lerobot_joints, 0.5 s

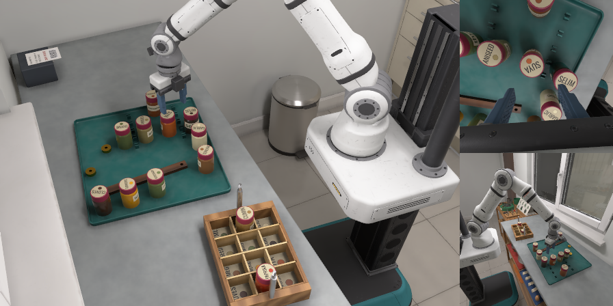R joints 33 34 101 0 45 32, 510 -298 140, 0 0 -100, -91 -41 0, 64. Torso joints 537. Base. Camera 714 812 1071, -23 -66 -71, -95 32 0
{"j1.pos": 33.5, "j2.pos": 33.7, "j3.pos": 101.5, "j4.pos": 0.0, "j5.pos": 45.1, "j6.pos": 32.5, "grip.pos": 58, "t1.pos": 537.5, "forward.pos": 0.0, "left.pos": 0.0, "turn_left.pos": 0.0}

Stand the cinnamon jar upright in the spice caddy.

{"j1.pos": 40.2, "j2.pos": 45.8, "j3.pos": 80.2, "j4.pos": -0.3, "j5.pos": 53.9, "j6.pos": 25.9, "grip.pos": 58, "t1.pos": 537.5, "forward.pos": 0.1, "left.pos": 0.0, "turn_left.pos": 0.0}
